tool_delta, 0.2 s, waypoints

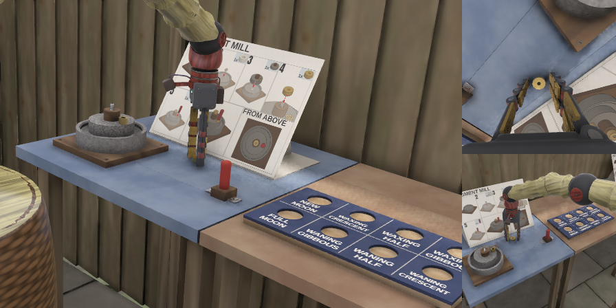R -35 521 1481, 0 100 0, -17 0 99, 48. Base. Camera 545, 3 33 94, 100 -8 0

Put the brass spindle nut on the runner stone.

R500499500500500501460 B500500500
